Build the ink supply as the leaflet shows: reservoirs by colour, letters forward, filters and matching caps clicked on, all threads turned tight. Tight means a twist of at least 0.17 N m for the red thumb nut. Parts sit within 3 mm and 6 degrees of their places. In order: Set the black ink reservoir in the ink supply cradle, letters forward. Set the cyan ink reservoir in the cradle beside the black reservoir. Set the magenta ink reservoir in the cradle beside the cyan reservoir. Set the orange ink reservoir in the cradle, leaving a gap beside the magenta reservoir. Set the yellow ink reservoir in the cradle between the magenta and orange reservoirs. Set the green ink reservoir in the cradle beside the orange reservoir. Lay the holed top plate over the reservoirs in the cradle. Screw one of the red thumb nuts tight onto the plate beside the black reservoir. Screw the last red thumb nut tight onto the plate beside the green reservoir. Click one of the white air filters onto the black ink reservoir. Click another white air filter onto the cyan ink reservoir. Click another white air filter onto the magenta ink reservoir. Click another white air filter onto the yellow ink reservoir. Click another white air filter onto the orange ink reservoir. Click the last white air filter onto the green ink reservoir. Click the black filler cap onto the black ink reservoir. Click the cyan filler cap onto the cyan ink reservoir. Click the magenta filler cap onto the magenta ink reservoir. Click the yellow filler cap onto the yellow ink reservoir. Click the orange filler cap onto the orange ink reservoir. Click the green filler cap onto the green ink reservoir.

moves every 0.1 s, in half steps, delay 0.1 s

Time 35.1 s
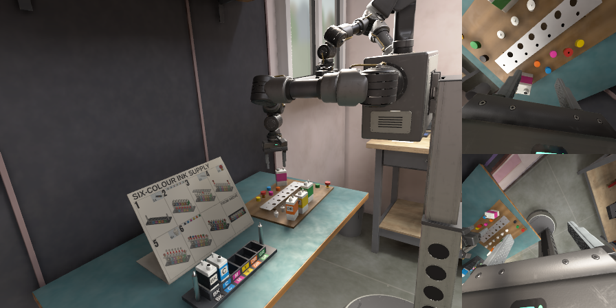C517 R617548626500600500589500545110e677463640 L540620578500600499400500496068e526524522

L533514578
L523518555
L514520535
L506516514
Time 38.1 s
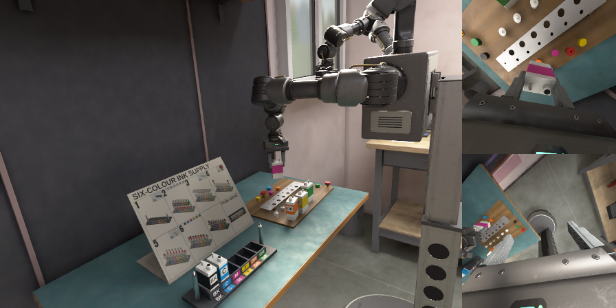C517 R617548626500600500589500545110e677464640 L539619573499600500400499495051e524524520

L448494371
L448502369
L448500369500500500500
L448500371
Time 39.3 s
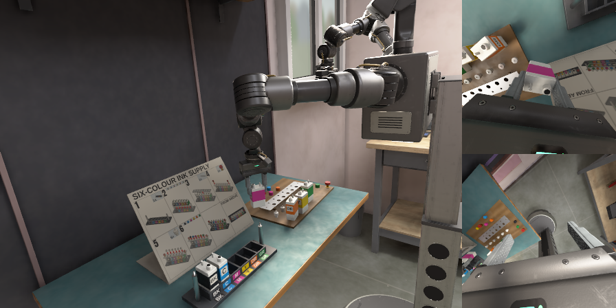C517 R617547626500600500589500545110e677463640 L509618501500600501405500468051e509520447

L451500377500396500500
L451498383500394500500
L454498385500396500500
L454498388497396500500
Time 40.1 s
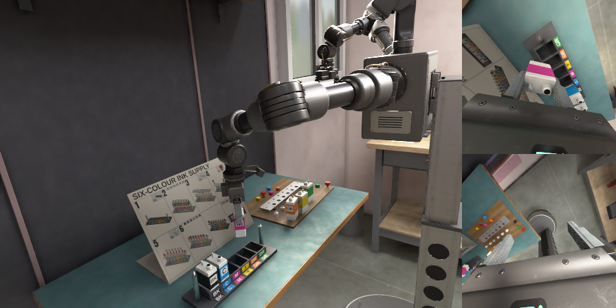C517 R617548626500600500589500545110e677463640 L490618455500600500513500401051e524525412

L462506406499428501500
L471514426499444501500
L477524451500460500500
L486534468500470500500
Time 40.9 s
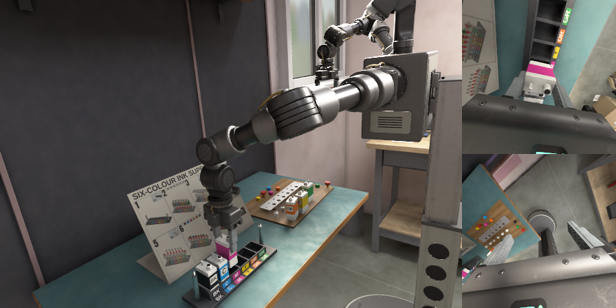C517 R617548626500600500589500545110e677463640 L480626432500600500573500432051e528529407

L501500501500500500500
hold
hold
L500510500
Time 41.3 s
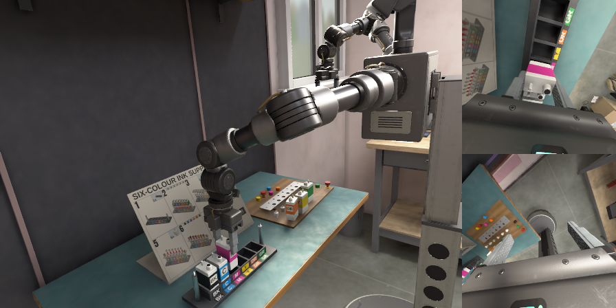C517 R617548626500600500589500545110e677463640 L480627432500600500574500433051e528529407

L499522499
L501530499
L500528500
L500528500
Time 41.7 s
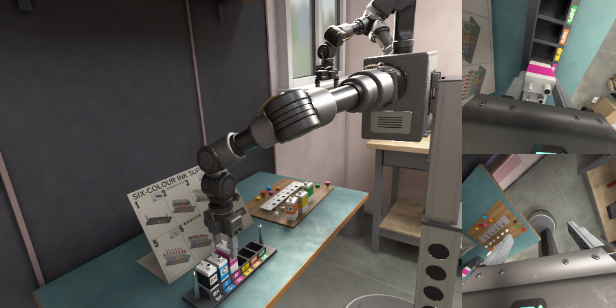C517 R617548626500600500589500545110e677463640 L480632432500600500574500433051e527530408

L500524500
L501516499
hold
hold
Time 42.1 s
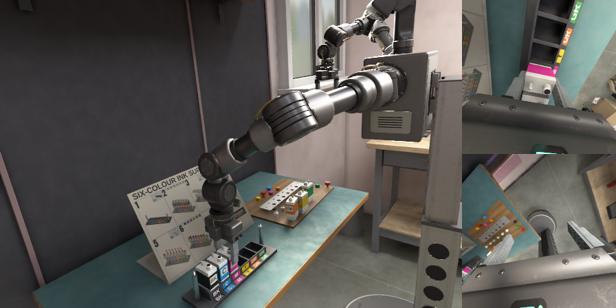C517 R617548626500600500589500545110e677463640 L480636432500600500574500433051e526532410

L501500501500498500513
hold
hold
L500500500
hold
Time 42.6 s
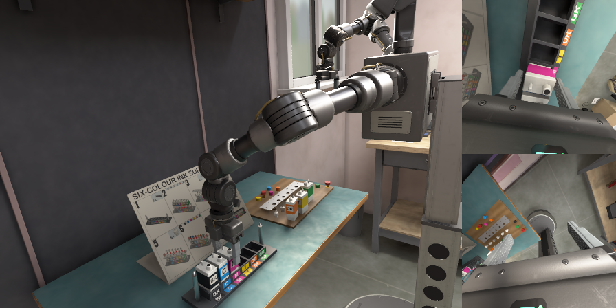C517 R617548626500600500589500545110e677463640 L480636432500600500574500433063e526532410

hold
L500496500
L500480500
L500462500500502500500
L503452503500504500500
L507452507500506500500
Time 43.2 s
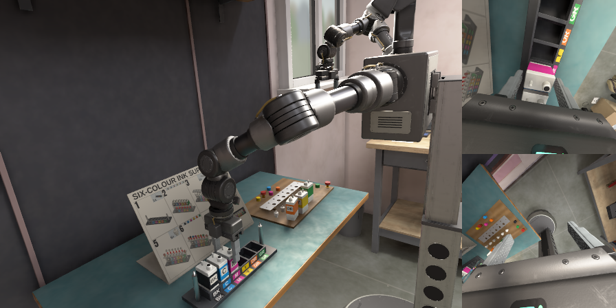C517 R617548626500600500589500545110e677463640 L480633432500600500574500433064e527531409

L515458517500510500500
L523464528500514500500
L537468546500520500500
L553472561500526500503
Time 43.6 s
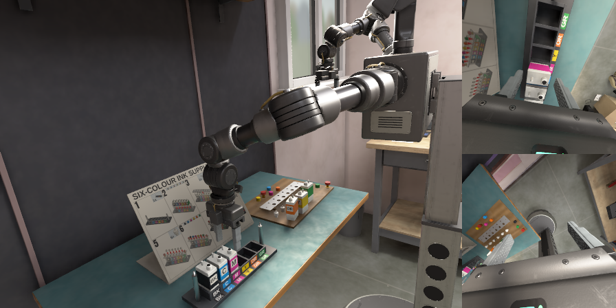C517 R617548626500600500589500545110e677463640 L482624434500600500570500428064e529528406

L569476581500534500500
L581484595500542497504
L586490604500550497500
L589496606500554497500e469494536
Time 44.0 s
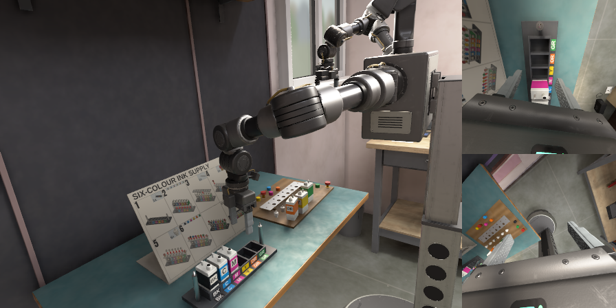C517 R617548626500600500589500545110e677463640 L494619448499600500553500415068e530527405

L588500605500556500500e460494551
L587500606500558500500e454494566
L589500606501560499500e449498581
L589500606501560499500
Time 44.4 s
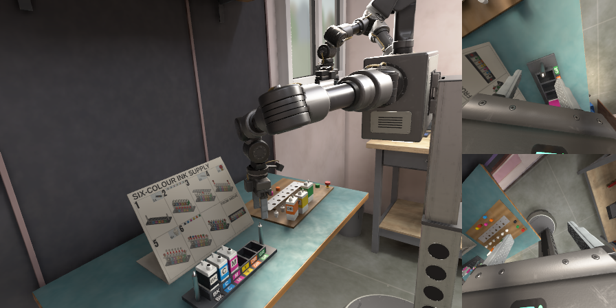C517 R617548626500600500589500545110e677463640 L511619468499600499519500402068e523527414

L589500606501558499500
L589500606501558499500e447496635
L589500606501556499500e452488653
L586500604500554500500
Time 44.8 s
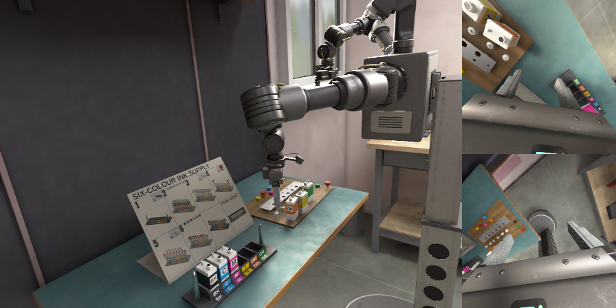C517 R617548626500600500589500545110e677463640 L529619489500600500480500402068e512527436

L586504604499548499500
L584506601500544500500e491496679
L575512587501536499500e505490658
L563514573501530499500e514498628
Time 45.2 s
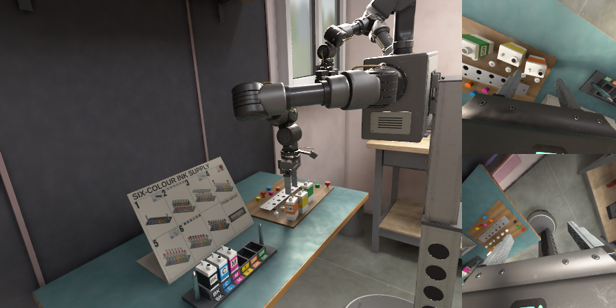C517 R617548626500600500589500545110e677464640 L546620509500600500448499414068e507526469

L545520551501520499500
L528520532500512500500
L512516514500506500500
hold
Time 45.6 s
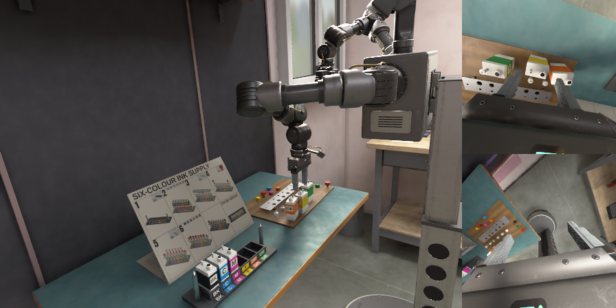C517 R617548627500600500589500545110e677463640 L555623520500600500436500424068e510528489

hold
hold
hold
L501516499
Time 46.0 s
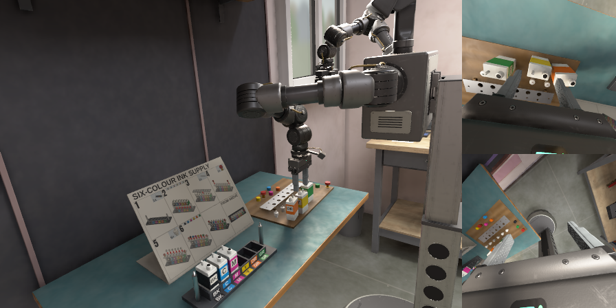C517 R617548626500600500589500545110e677463640 L556624520500600500435500424068e511528490

L501532499
L500550497
L500554497
L500548497
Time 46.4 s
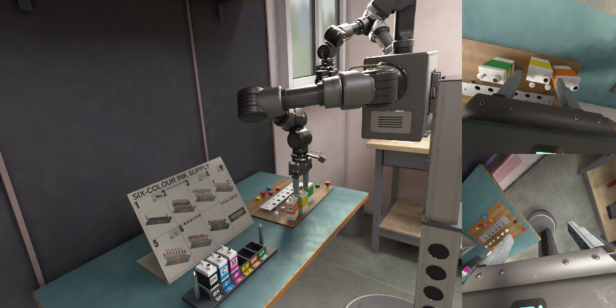C517 R617548626500600500589500545110e677463640 L556629520500600500435500424068e511533490

L501546499501500499496
L501548499
hold
L487504499500500497504
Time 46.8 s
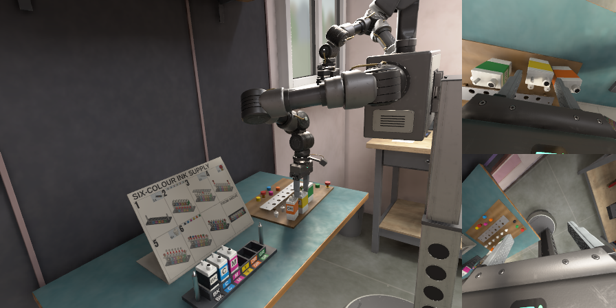C517 R619548626499600500589500545110e677463640 L556631520495600497435494424064e512535494

L490504499
R490498499
hold
hold
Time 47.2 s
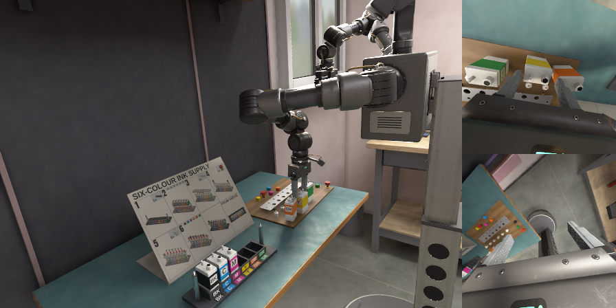C517 R616548626500600500589500545110e677464640 L554631520495600494435492424068e513534496

L504502498
L499500499
L497500500
L497498500
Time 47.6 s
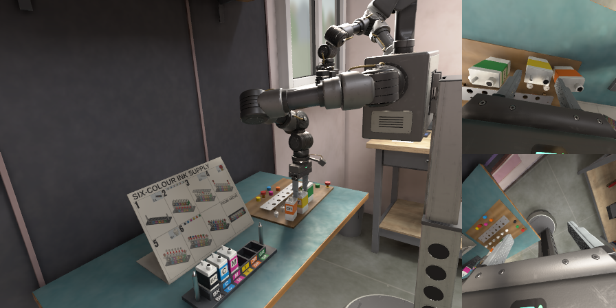C517 R617548626500600500589500545110e677463640 L555631520495600496435494424068e512535494

hold
hold
L503486500504500496500
L503466503508500491500
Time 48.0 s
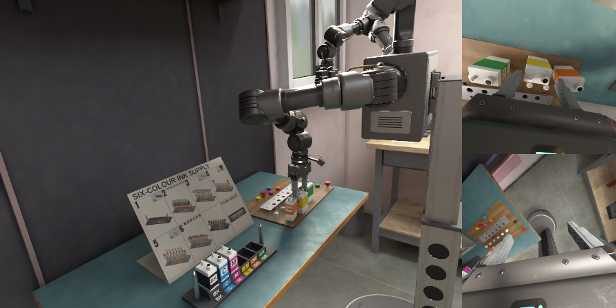C517 R617548626500600500589500545110e677463640 L554631520496600496435495424068e512535494

L500452500508510491500
L497452497505526494500
L494460492501540499500
L491470489500546500495
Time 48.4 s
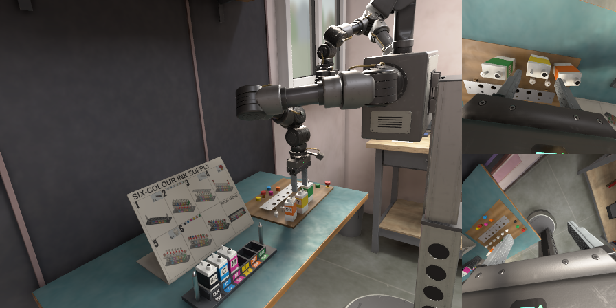C517 R617548626500600500589500545110e677463640 L554624520501600501430501429068e510529487

L487480485500550500500
L481488479500556500492e492486465
L475492474501568501500e492488456
L472496468501580501496e493492449
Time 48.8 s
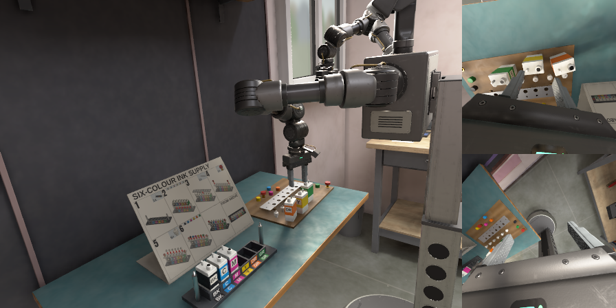C517 R617548627500600500589500545110e677463640 L552619518501600501410501456057e509525482

L471502467501586501500e493500444
L472506468500582500500
L477512472500572500500
L480518478500562500500
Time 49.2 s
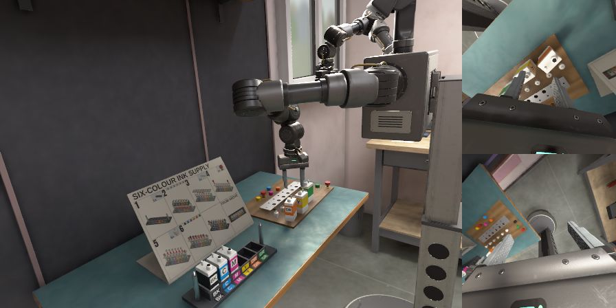C517 R617548626500600500589500545110e677463640 L547619512501600501400501508053e508525472

L487522485501550501500
L491524492501540501500
L496518496499526501500
hold
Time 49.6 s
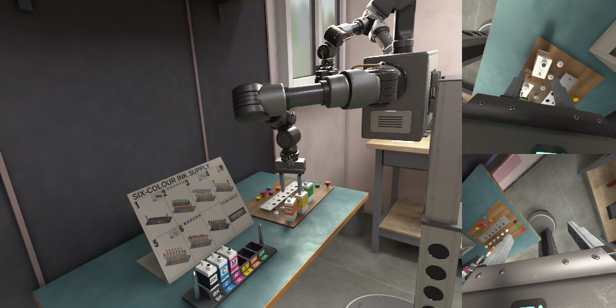C517 R617548626500600500589500545110e677463640 L544622509501600501408500539053e507528466

L500502500500504500500
hold
hold
L494514495499500501500
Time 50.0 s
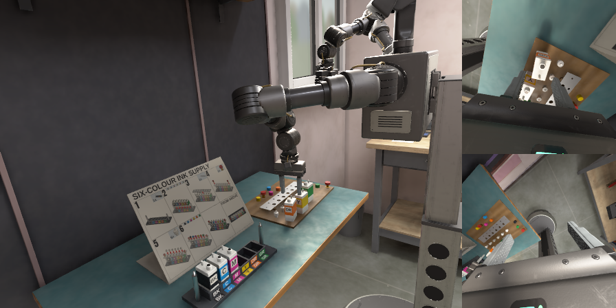C517 R617548626500600500589500545110e677463640 L543624508501600501412500547053e507529466

L490532490
L491548492
L496554496
L499548499e504530504
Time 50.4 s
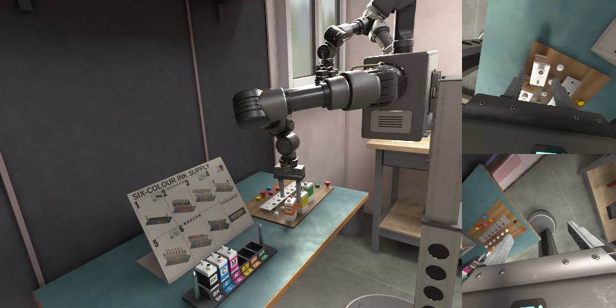C517 R617548626500600500589500545110e677463640 L542629507500600500412500547053e508533465

L501536499500502500495
L500520500
hold
hold
